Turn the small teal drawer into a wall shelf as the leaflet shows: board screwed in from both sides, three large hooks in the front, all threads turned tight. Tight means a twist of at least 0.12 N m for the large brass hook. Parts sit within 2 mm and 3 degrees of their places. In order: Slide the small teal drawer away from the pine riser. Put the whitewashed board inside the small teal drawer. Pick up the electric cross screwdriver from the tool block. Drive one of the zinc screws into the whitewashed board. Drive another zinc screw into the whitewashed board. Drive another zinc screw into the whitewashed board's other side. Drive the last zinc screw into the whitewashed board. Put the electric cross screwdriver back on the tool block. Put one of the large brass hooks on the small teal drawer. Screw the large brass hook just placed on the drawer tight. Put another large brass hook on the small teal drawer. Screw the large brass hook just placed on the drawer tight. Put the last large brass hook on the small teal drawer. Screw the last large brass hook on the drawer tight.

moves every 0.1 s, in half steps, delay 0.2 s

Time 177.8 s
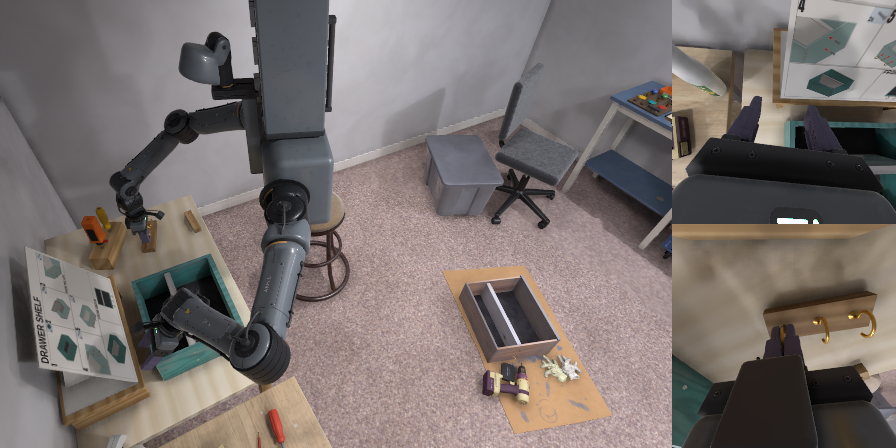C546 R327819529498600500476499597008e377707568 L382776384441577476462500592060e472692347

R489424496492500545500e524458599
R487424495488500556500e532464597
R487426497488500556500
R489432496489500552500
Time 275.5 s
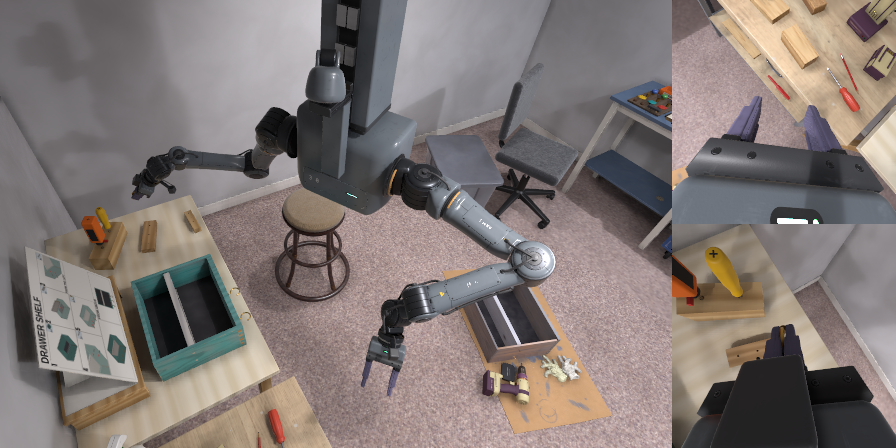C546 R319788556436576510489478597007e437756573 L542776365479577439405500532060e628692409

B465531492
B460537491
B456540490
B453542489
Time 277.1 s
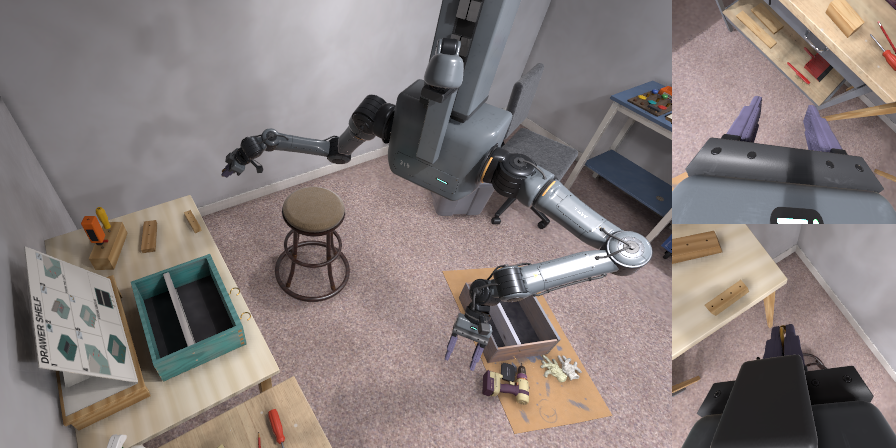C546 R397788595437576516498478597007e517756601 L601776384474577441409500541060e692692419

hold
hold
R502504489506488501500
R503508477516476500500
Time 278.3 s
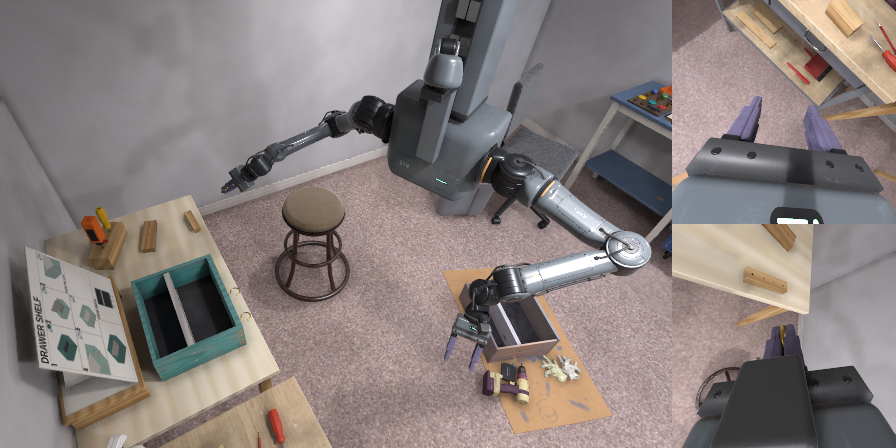C546 R401794575425566503442432545007e515738621 L601776384474577441409500541060e692692419

R514520433559440518500
R512520434560442520500
R512520436560444521500
R512518436561446523500
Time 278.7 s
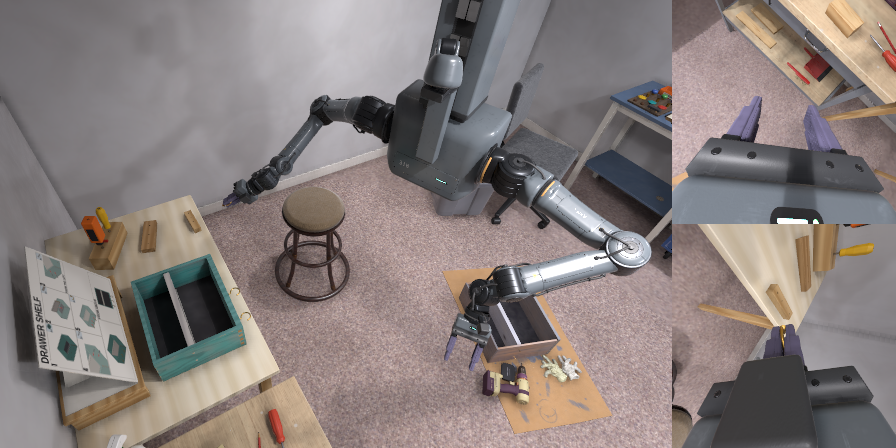C546 R404799560418557493445419482007e501724624 L601776384474577441409500541060e692692419

R512518436563450527500
R513520438564452529500
R516520435566452528500
R516520435566454530500
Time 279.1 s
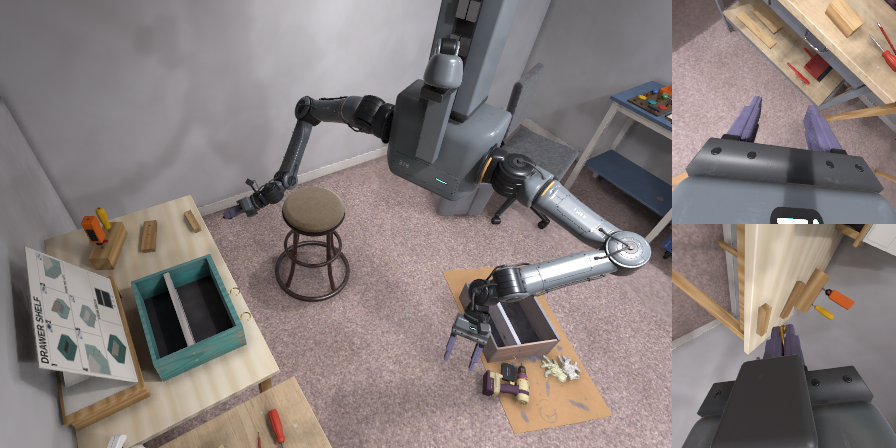C546 R406803545413546484478434428007e487720615 L601776384474577441409500540060e692692419

R516520435567458534500
R516520435567460536500
R514520435568462538500
R514520435568464540500
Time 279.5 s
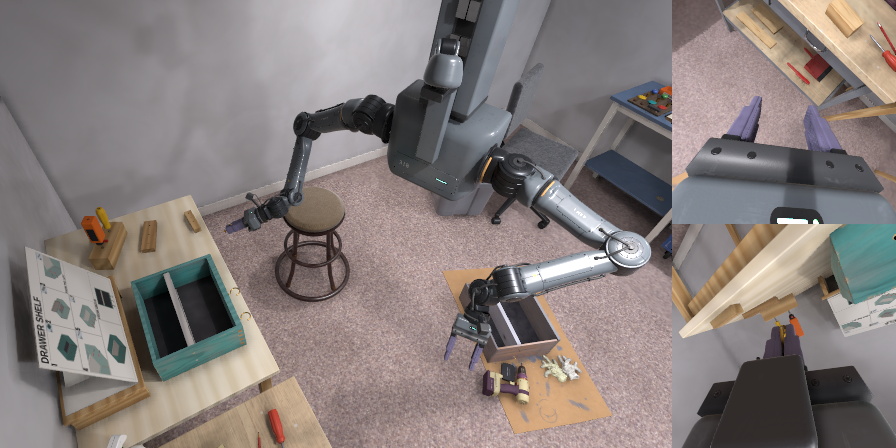C546 R409807531410535475519479404007e485731606 L601776384474577441409500540060e692692419

R516520435568466540500
R514518435569470542500
R514518435569474544500
R517518437565476545500
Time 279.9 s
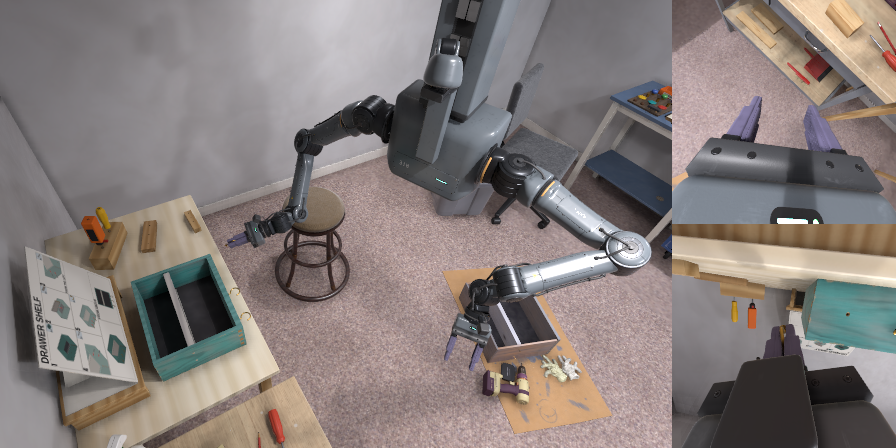C546 R413812515409521464541545421007e487745591 L601776384474577441409500540060e692692419

R512514452551482536500
R509510465539488526500e499514457
R508510472533492521500e479498449
R508510472531492522500e465488436
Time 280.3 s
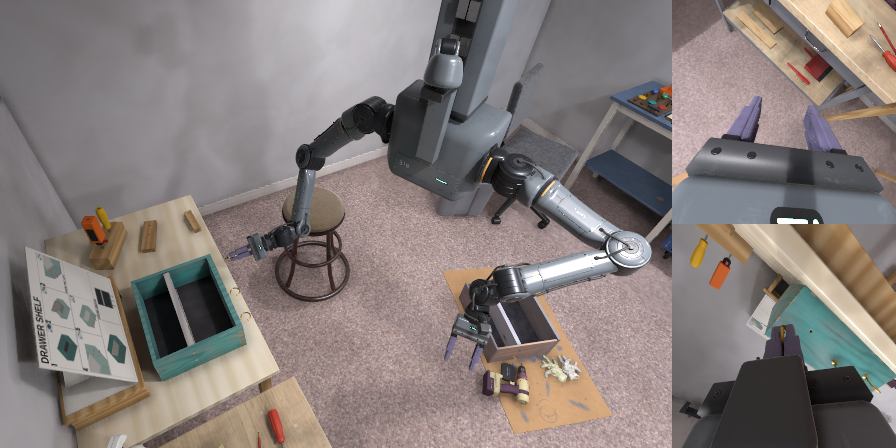C546 R415815504410512459534580450007e489751581 L601776384474577441409500540060e692692419

R506510472529492522500e465486426
R506510472529494522500e475488424
R506508472532494524500e485492425
R508510472532494524500e495496431
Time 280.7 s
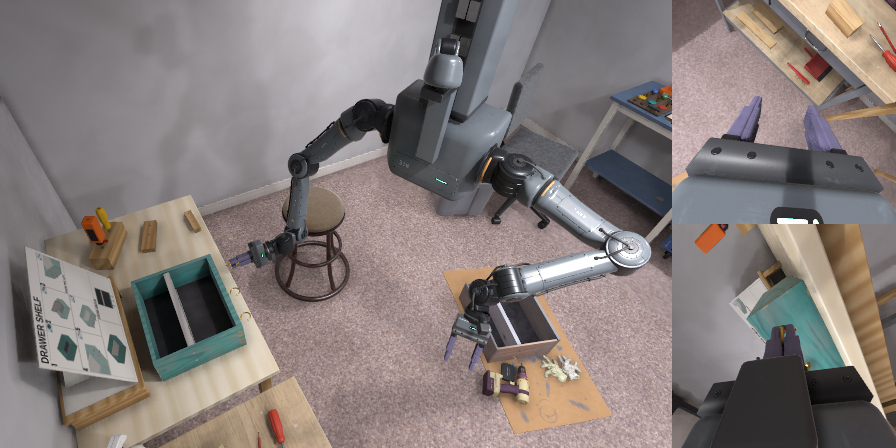C546 R417817497411506455519595475007e482748563 L601776384474577441409500540060e692692419

R506508472528494523500e501500440
R507508476525494519500e504500454
R505504485517498513500e502500473
Re502500489
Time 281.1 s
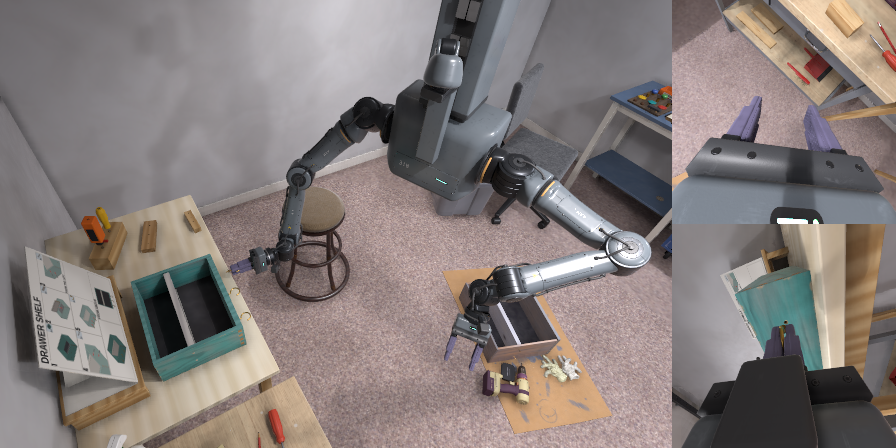C546 R418818491412501452504600495007e481748552 L601776384474577441409500541060e692692419

hold
R500502502
hold
hold
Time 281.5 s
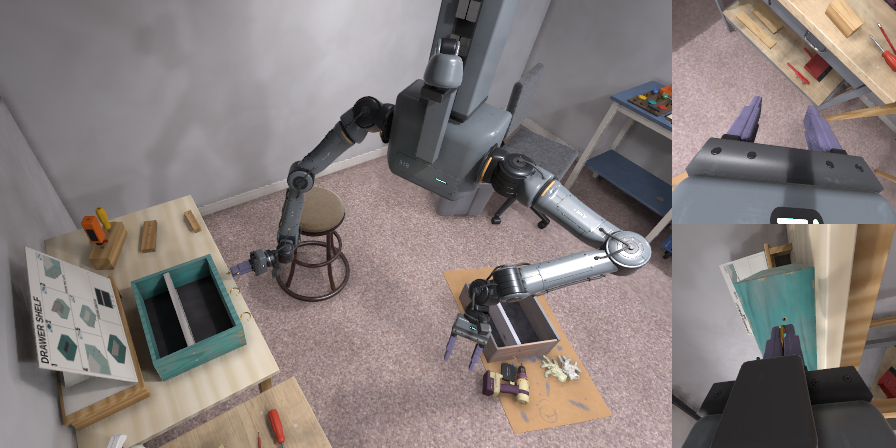C546 R419819490412500452500600500007e482748549 L601776384474577441409500541060e692692419

hold
hold
hold
R498500500
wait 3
R498500498
R493500495
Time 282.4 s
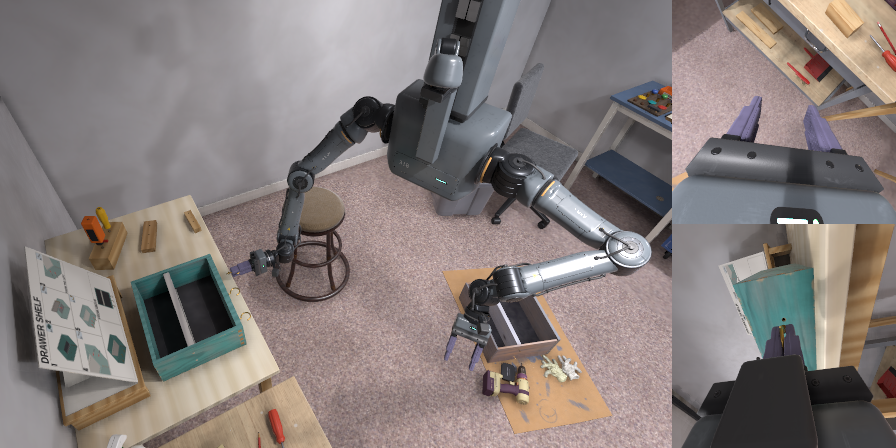C546 R419819490412500452500600500007e482748549 L601776384474577441409500541060e692692419

R488500490
R483500489
R483500487500498500500
R485502489
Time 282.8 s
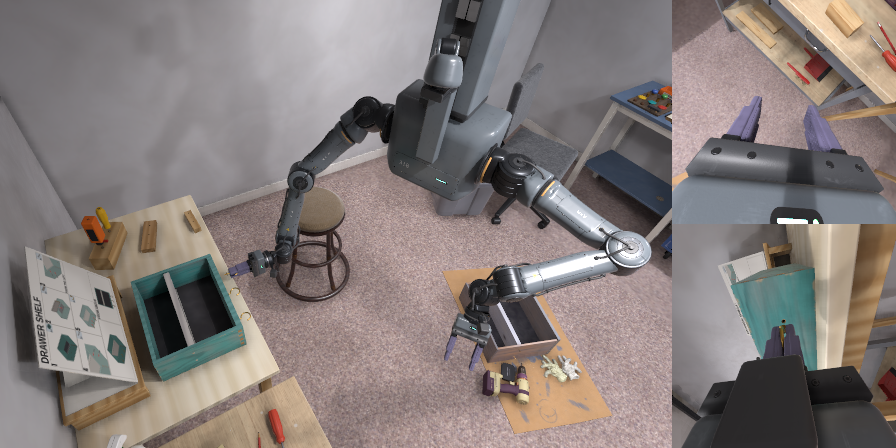C546 R416819489412500452500600500007e482748548 L601776384474577441409500541060e692692419

R488502490
R490500494
R490500494
R491500496
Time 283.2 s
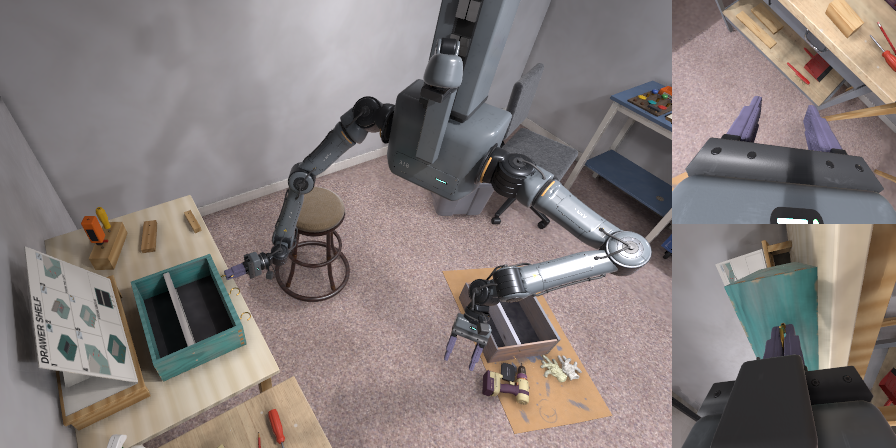C546 R413819486413500451500600500007e483748547 L601776384474577441409500541060e692692419

R495500497
R494502499
hold
hold
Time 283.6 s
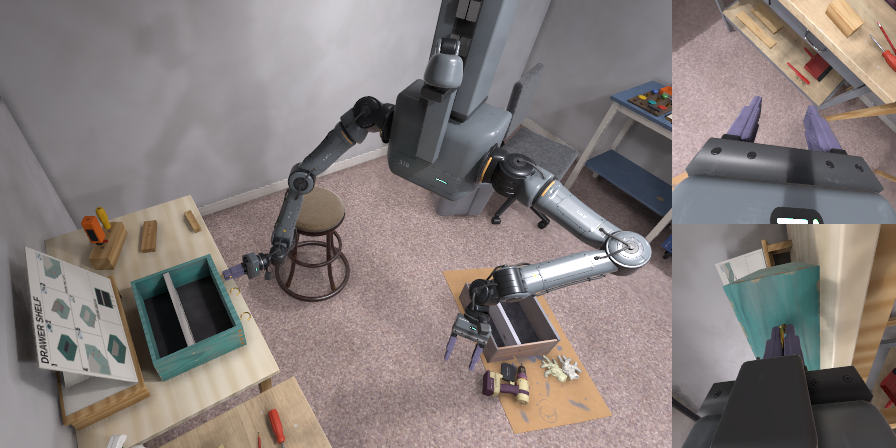C546 R412819486413500451500600500007e483748547 L601776384474577441409500541060e692692419

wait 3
R496502499460500478500
R496502499420500454500
R498502500406502447500
R498504500404502447500
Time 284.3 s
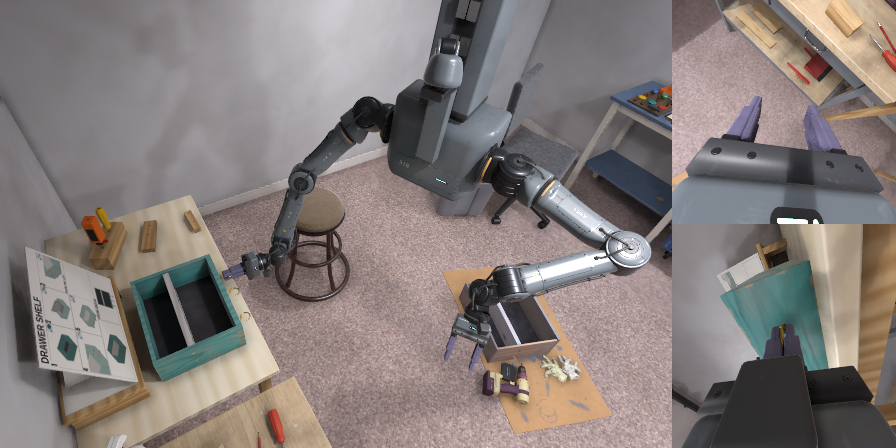C546 R412819486413500451512597479007e483749547 L601776384474577441409500541060e692692419

R498504500406500445500
R500504498406500445500
R500506498406502445500
R500506498406500445500e513510501
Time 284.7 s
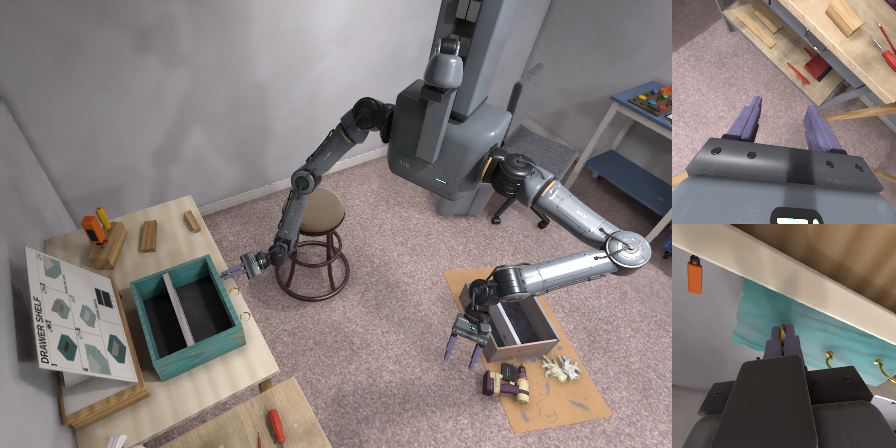C546 R412819486413500451543547423007e486752550 L601776384474577441409500541060e692692419

R500506498404500446500
R502506498406500445500
R501506496406500447500
R501506496404500447500
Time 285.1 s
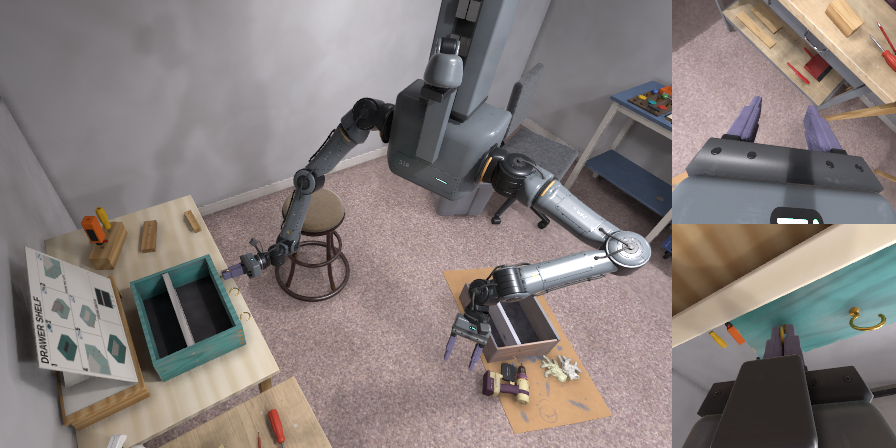C546 R411819486413500451546466418007e489754551 L601776384474577441409500541060e692692419

R501506496406500445500
R501504496406500445500
R503504495404500446500e511508502
R503504495404500446500
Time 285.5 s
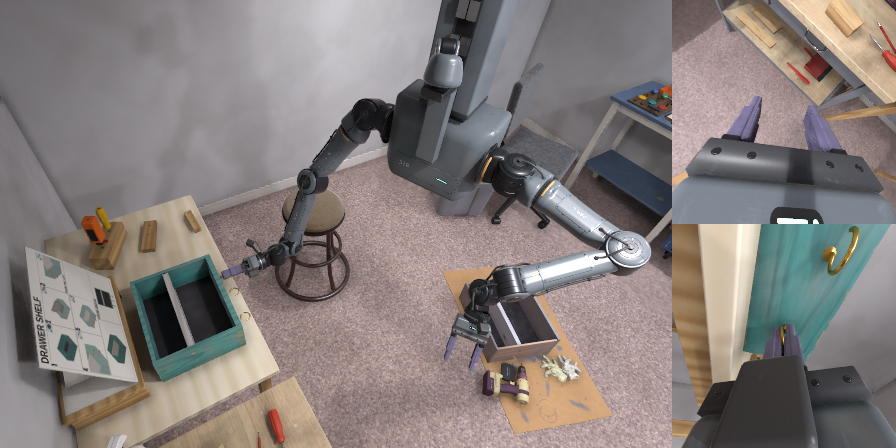C546 R411819486413500451514404476007e493757553 L601776384474577441409500541060e692692419

R503502495406500445500
R503502495406500445500
R503502495404500446500
R503500495404500447500
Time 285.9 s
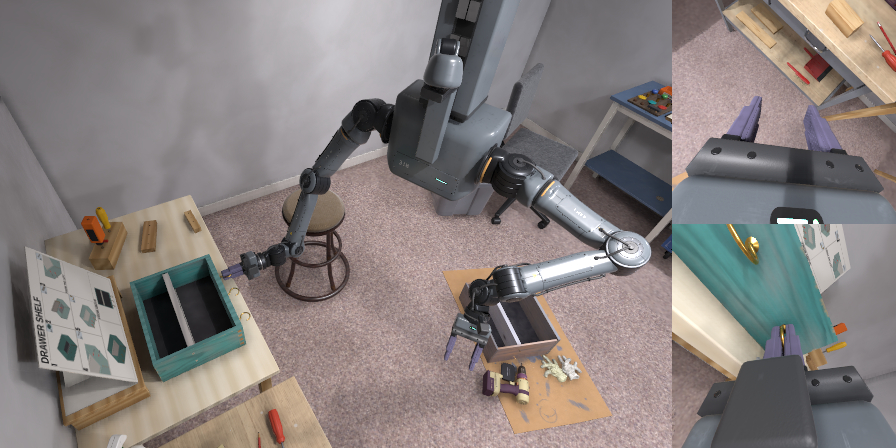C546 R411819486413500451479410538007e494758554 L601776384474577441409500541060e692692419

R503500495404500447500e513508501
R501500496404500446500
R501500496404500446500
R502500498404500447500
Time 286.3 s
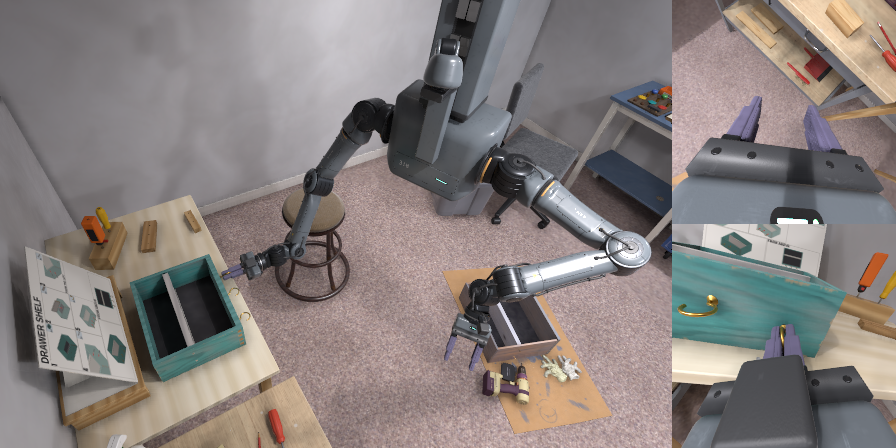C546 R411819486413500451452482586007e498761556 L601776384474577441409500541060e692692419

R502500498406500447500
R502500498406500447500
R500500500404500447500e518508500
R500500500406500447500
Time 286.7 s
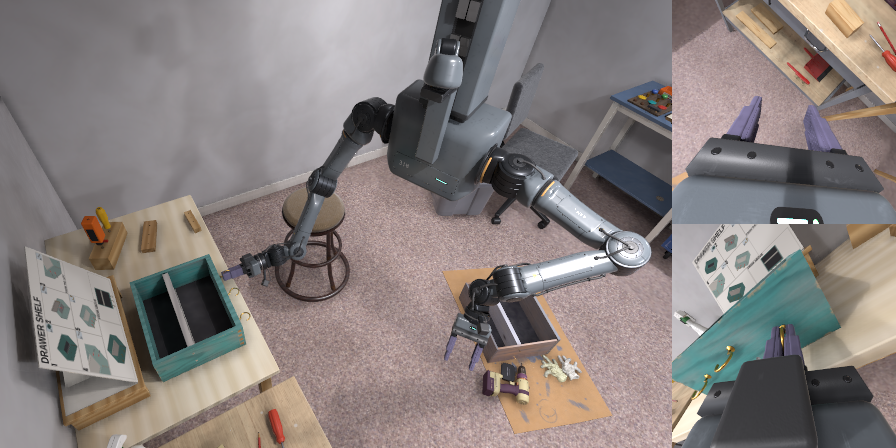C546 R411819485413500451459553574007e501762558 L601776384474577441409500541060e692692419

R500500500406502447500
R500500500413502452500
R500502500446500471500
hold
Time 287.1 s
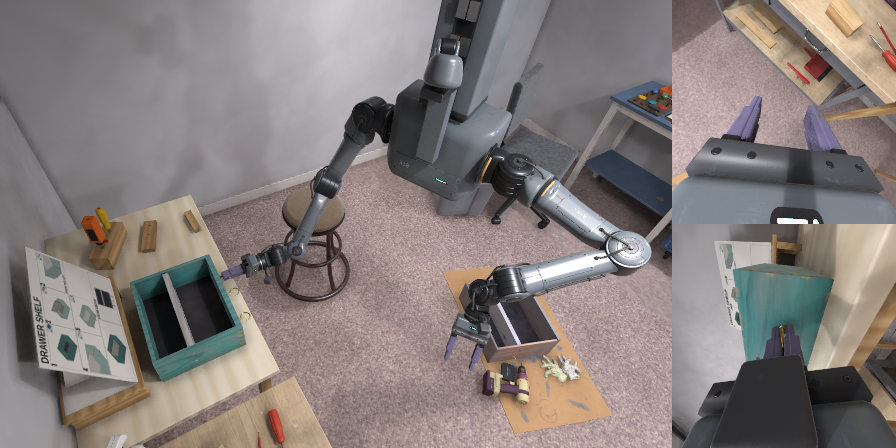C546 R411819485413500451492598515007e506764559 L601776384474577441409500541060e692692419

R500502502498502498500
hold
hold
R500502500502500500540
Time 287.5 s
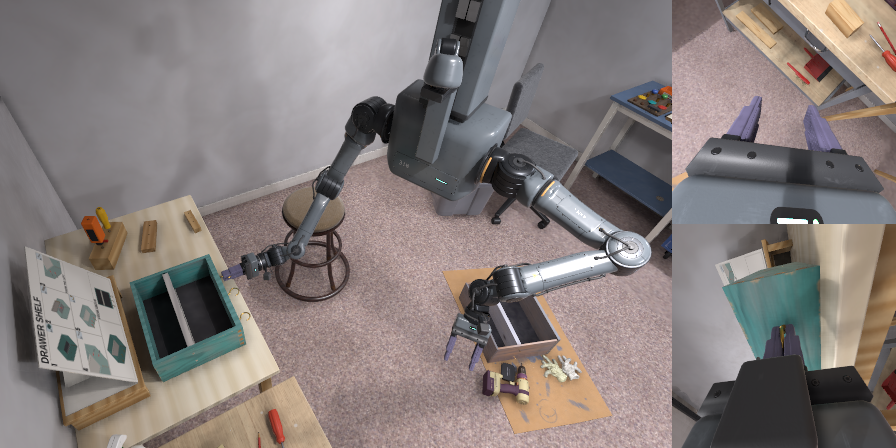C546 R411819485413500451500600499007e508765558 L601776384474577441409500541060e692692419

hold
hold
hold
hold
hold
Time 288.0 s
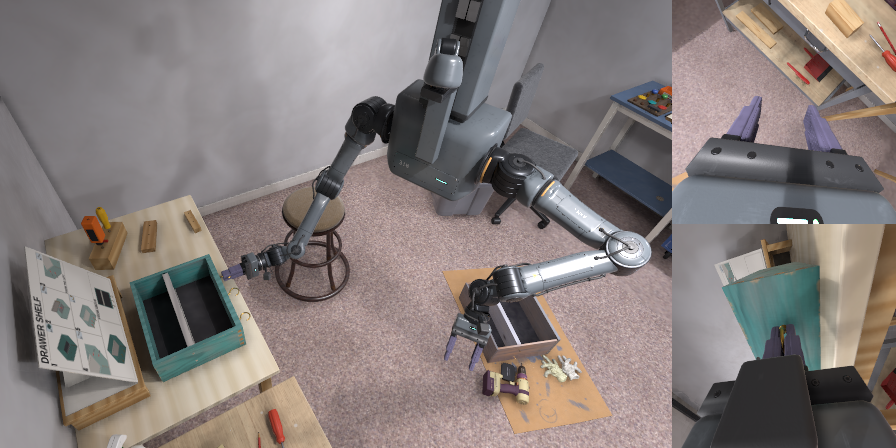C546 R411819485413500451500600500023e508765559 L601776384474577441409500541060e692692419

hold
hold
R500500500521500514500
R500500500561500536500e478492495
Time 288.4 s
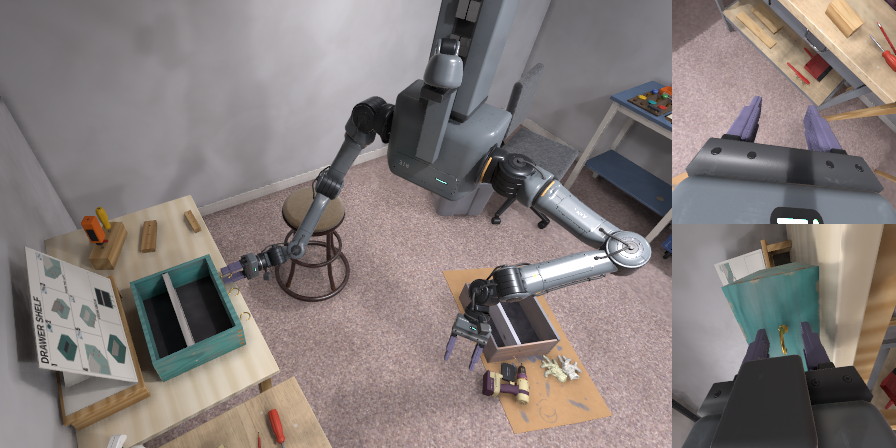C546 R411819485413500451500600500047e508765559 L601776384474577441409500541060e692692419

R498500500587500548500
R497498503594500553500
R500500500594500553500
R500500500594500553500
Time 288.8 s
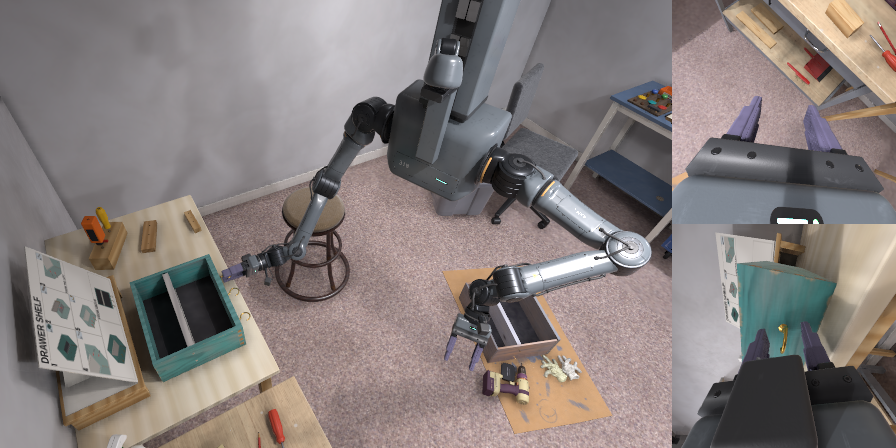C546 R411819485413500451474584547047e504763558 L601776384474577441409500541060e692692419

R500500498593500551500
R500500500594502553500e479488488
R500500500592500553500
R498500500591500551500
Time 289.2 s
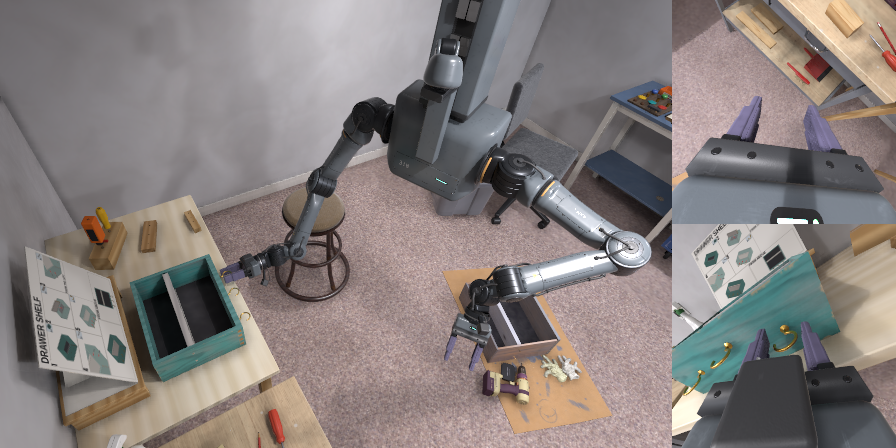C546 R411819485413500451453527584047e501762557 L601776384474577441409500541060e692692419

R498500502594500553500
R500500500594500553500
R500500498594500553500
R500500498594500553500
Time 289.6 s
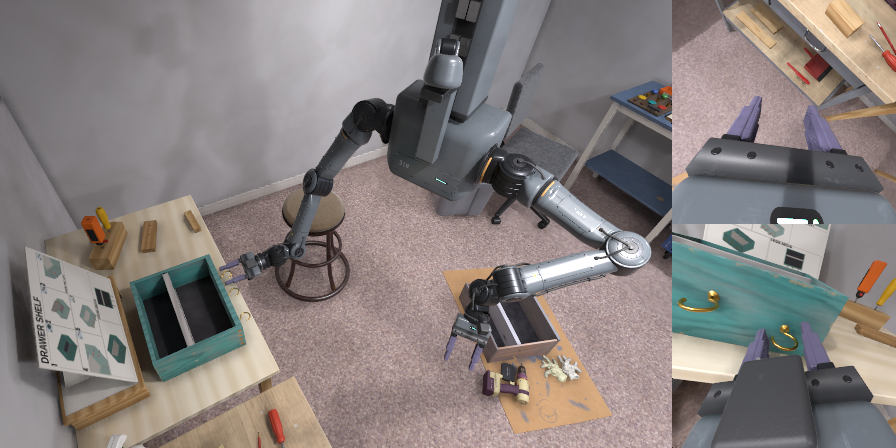C546 R411819486413500451459447574047e497760555 L601776384474577441409500541060e692692419

R500498500594500553500
R500500502594500553500
R500500500594500553500e485488489
R500500498594502553500
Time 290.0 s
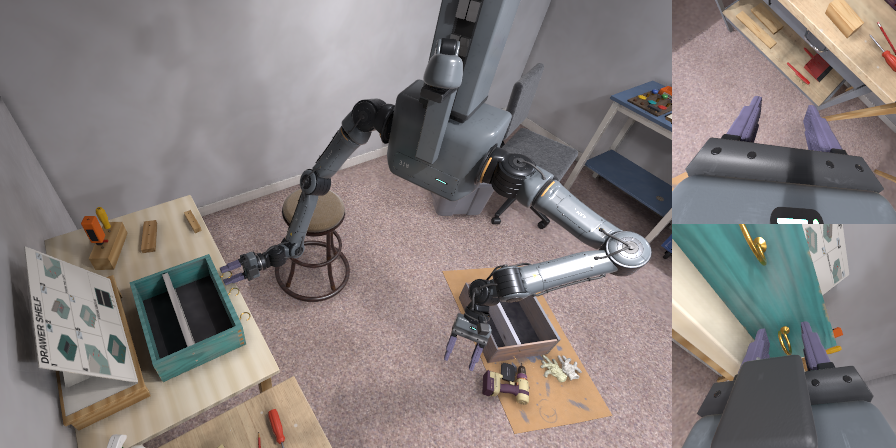C546 R411819485413500451492401515047e494758554 L601776384474577441409500541060e692692419

R498498498594502553500
R500502500594500553500
R500500502594500553500
R500500500593500551500
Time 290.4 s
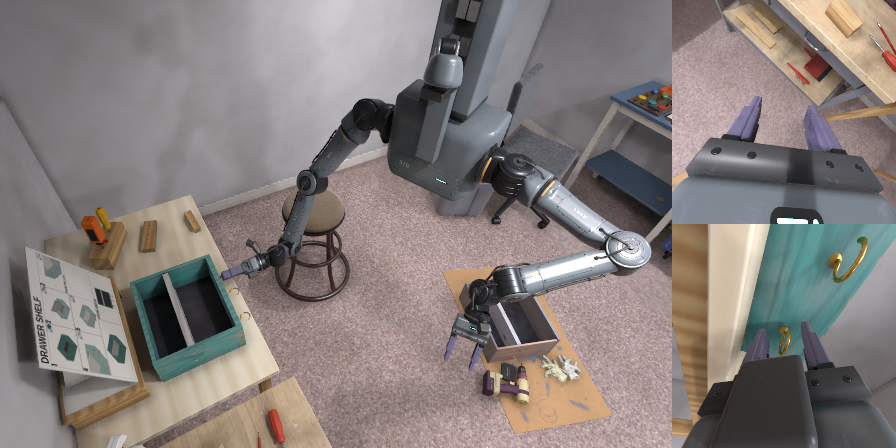C546 R411819485413500452530422446047e491756552 L601776384474577441409500541060e692692419

R498500500593500551500
R500500500594500553500e482486492
R500500498594500553500
R498498498594500553500
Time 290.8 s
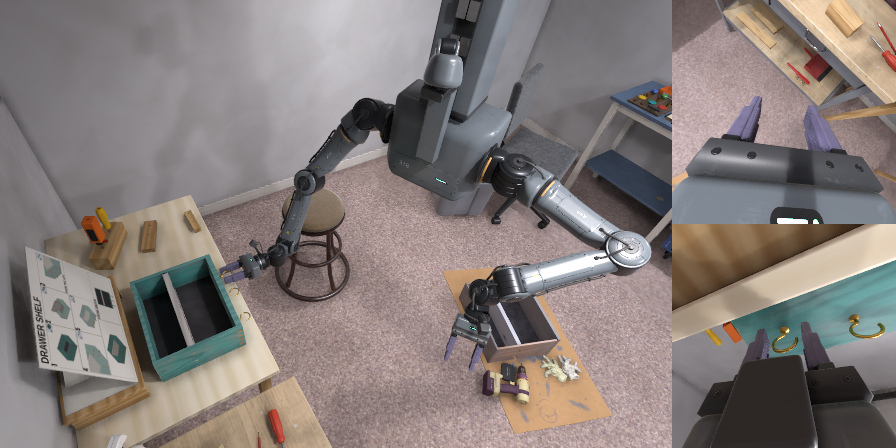C546 R411819486413500451548493413047e489754551 L601776384474577441409500541060e692692419

R500500500594500553500
R500500500594500553500
R500500500593500551460
R500500500595500551460
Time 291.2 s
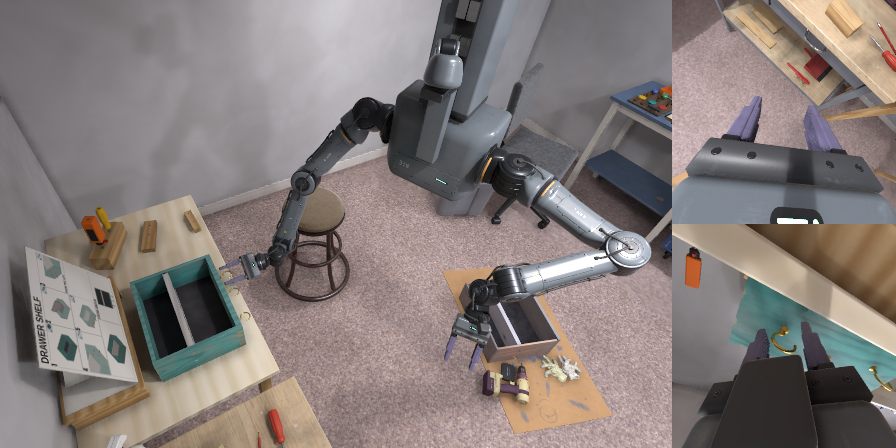C546 R411819485413500451534570437047e486752549 L601776384474577441409500541060e692692419

R500500500573500541460
R500500500533500519460
hold
R498500500500500500500
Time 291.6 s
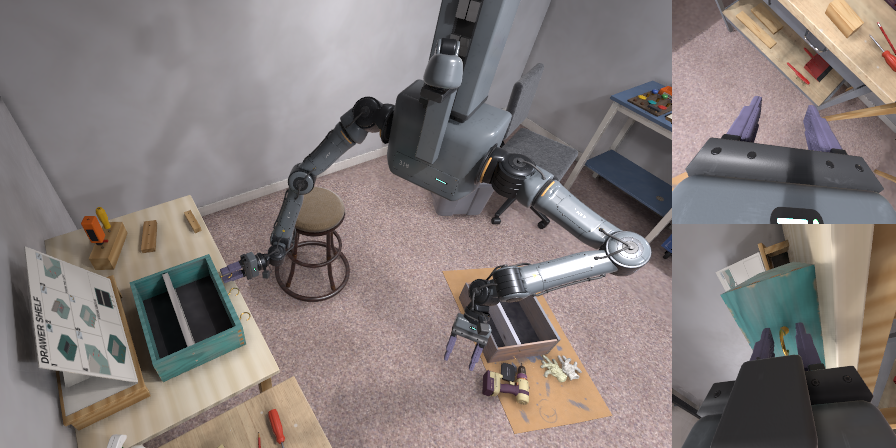C546 R411819486413500451502600497026e483749547 L601776384474577441409500541060e692692419

R498500500
hold
hold
R498500500460500476500
R498500500418500455500
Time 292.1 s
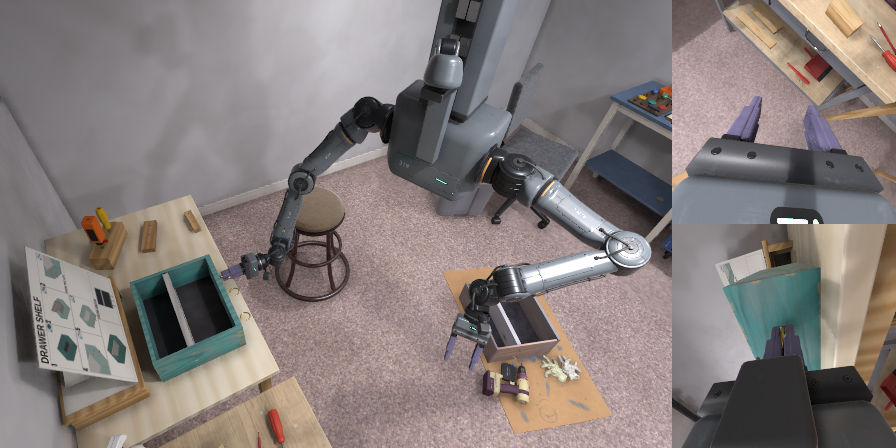C546 R411819485413500451500600500008e483749547 L601776384474577441409500541060e692692419

R498500500406500447500e514512507
R498500500406500447500
R498500500404500447500
R498500500404502447500
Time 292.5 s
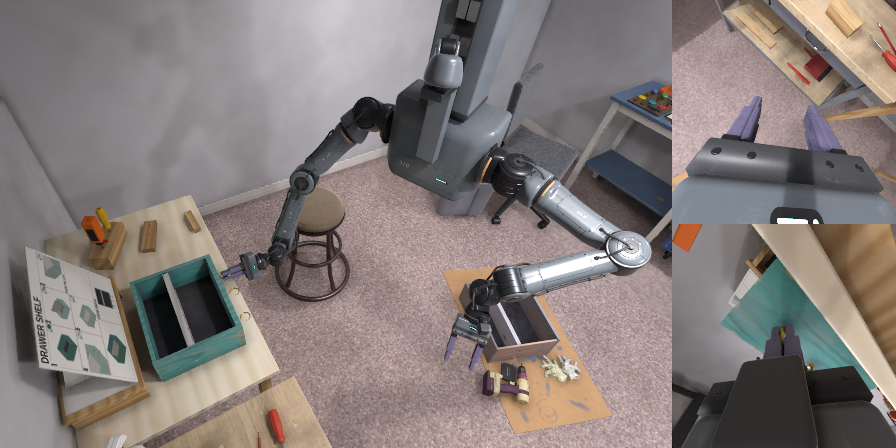C546 R411819485413500451534572440008e485751549 L601776384474577441409500541060e692692419

R500502500406500447500
R500502500404500446500
R500502500404500446500e507508505
R500502500406500447500
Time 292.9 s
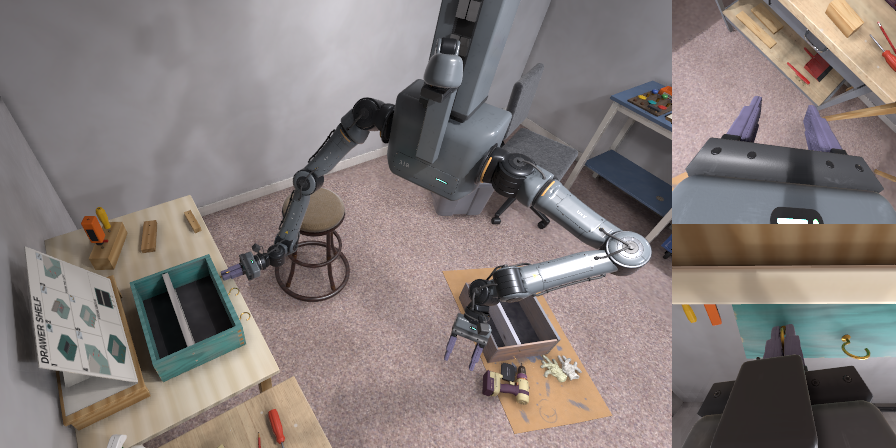C546 R411819485413500451549507413008e488753550 L601776384474577441409500541060e692692419

R500502500406500447500
R500502500404500447500
R500502500406500447500
R500502500406500445500
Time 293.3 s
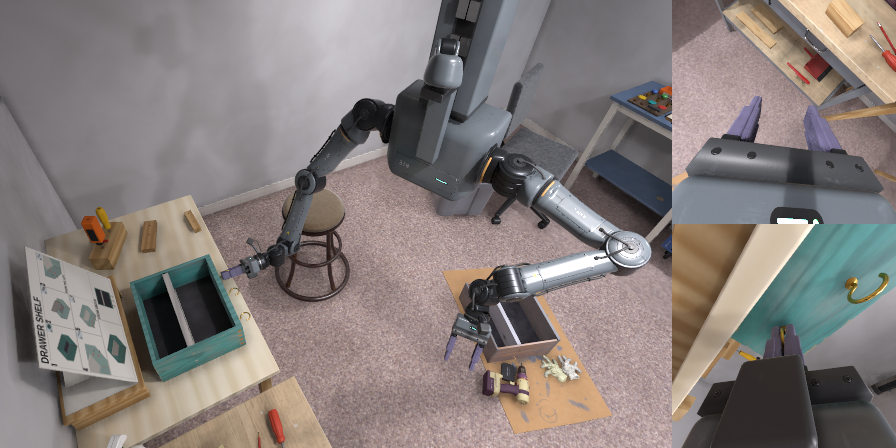C546 R411819485413500451535431437008e490755552 L601776384474577441409500541060e692692419

R500500500406502445500
R500500498406500447500
R500500498404500447500
R500500500406502447500e509506502
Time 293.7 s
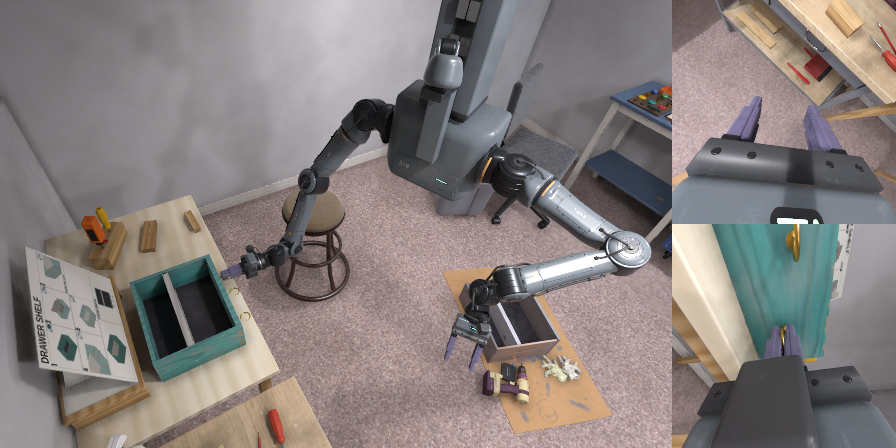C546 R410819486413500451498400503008e493757553 L601776384474577441409500541060e692692419

R500500500406500447500
R500500500406500447500
R500500500406500447500
R500500500406500447500
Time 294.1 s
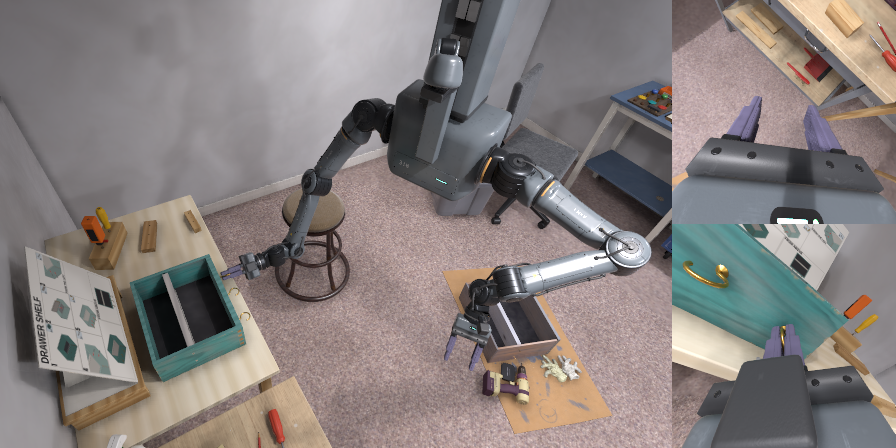C546 R410819485413500451463436567008e496759554 L601776384474577441409500541060e692692419

R500500500406500447500
R500500500406500447500
R500500500406500447500e513506505
R500500500406500447500
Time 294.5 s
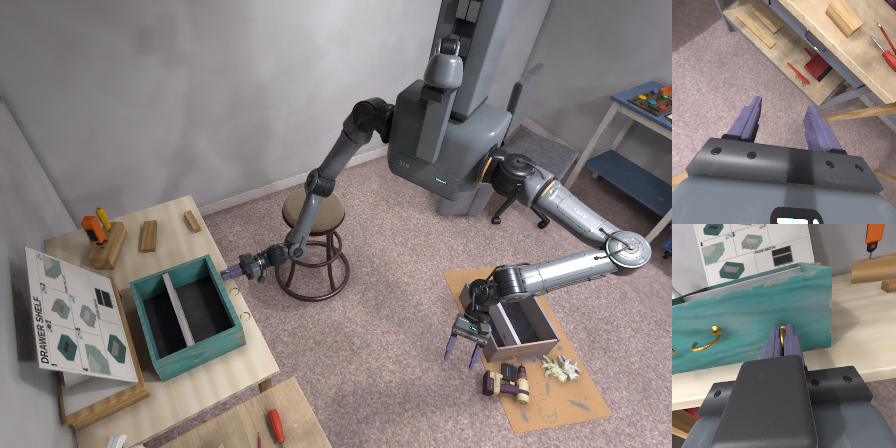C546 R410819485413500451451514586008e499761556 L601776384474577441409500541060e692692419

R500500500406500447500
R500500500406502447500
R500500500406502447500
R500500500413500452540e517508502
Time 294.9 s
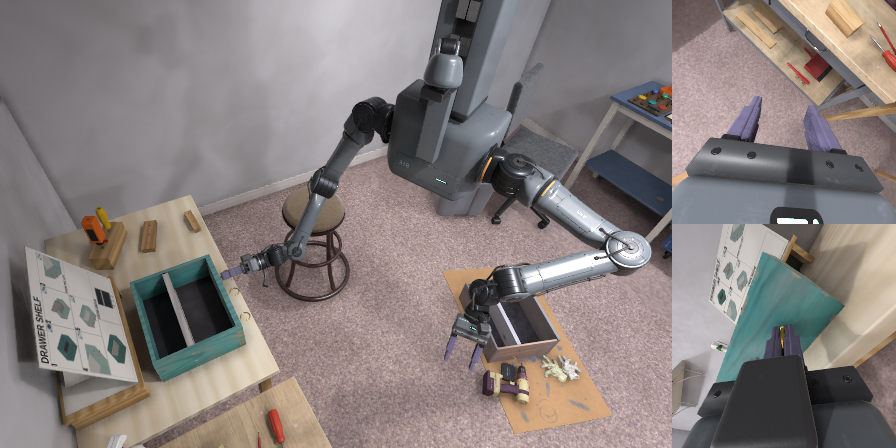C546 R410819485413500451473583549008e503763557 L601776384474577441409500541060e692692419

R500500502446500471500
R500500502481500490500
R500500500
hold
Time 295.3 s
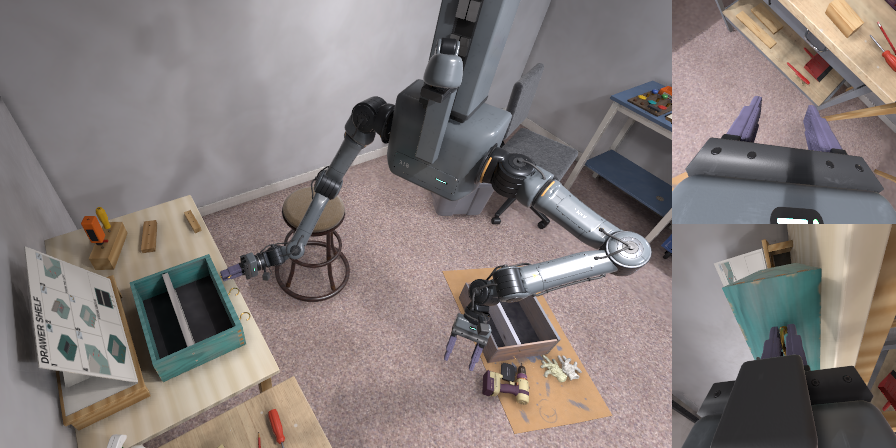C546 R410819485413500451500600500019e507765558 L601776384474577441409500541060e692692419

hold
hold
hold
R500500500540500524500
R500500500582500545500
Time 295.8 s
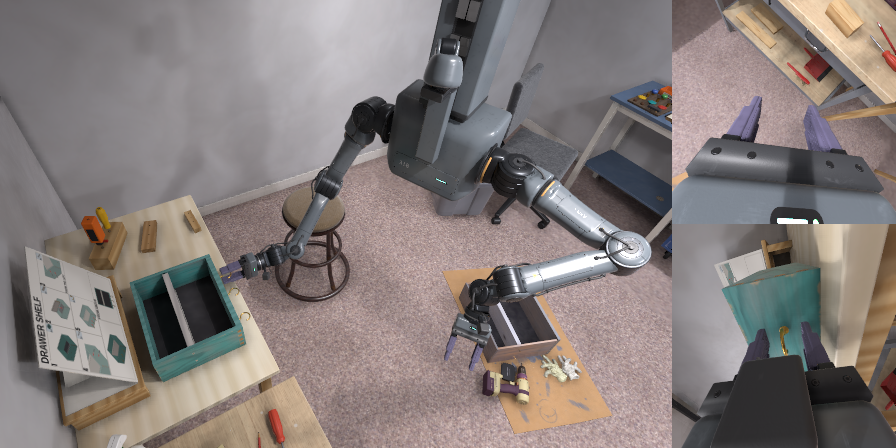C546 R410819485413500451500600500048e507765558 L601776384474577441409500541060e692692419

R498500500594502553500
R500500500594500553500
R502500500594500553500e474488495
R498500502594500553500
